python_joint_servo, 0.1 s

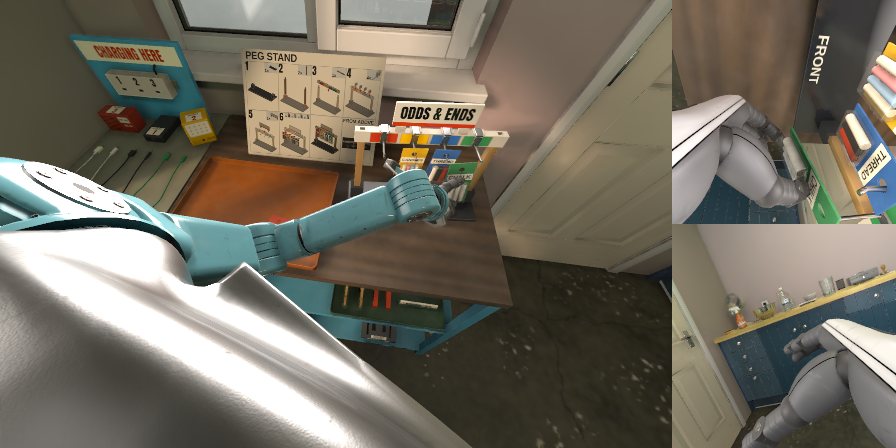R joints -53 13 28 109 40 23 62, 232 -493 100, 93 16 -34, 25 -93 25, 96, tips 15 -12 123, 21 106 124, 4 106 125. L joints 29 13 -38 105 8 -70 -141, 571 73 163, 98 -19 -10, 14 19 97, 30, tips 14 -16 124, 15 -78 126, 6 -44 66. Torso joints 358. Base. Head 38 55. Camera 108 44 603, 45 35 -82, 62 -79 0
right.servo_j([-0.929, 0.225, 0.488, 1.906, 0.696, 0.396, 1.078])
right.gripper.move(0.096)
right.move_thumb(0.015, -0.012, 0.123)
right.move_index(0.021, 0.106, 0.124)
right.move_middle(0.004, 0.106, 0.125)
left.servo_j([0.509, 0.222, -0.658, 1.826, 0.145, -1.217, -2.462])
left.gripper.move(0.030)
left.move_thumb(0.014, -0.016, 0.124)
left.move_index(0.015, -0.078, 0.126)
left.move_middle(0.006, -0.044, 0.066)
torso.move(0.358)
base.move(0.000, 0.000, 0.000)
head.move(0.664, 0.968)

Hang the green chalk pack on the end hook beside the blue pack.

right.servo_j([-0.930, 0.225, 0.487, 1.905, 0.695, 0.397, 1.078])
left.servo_j([0.644, 0.220, -0.783, 1.681, 0.134, -1.145, -2.459])
left.gripper.move(0.015)
left.move_thumb(0.014, -0.022, 0.123)
left.move_index(0.015, -0.072, 0.125)
left.move_middle(0.006, -0.044, 0.067)
head.move(0.662, 0.967)
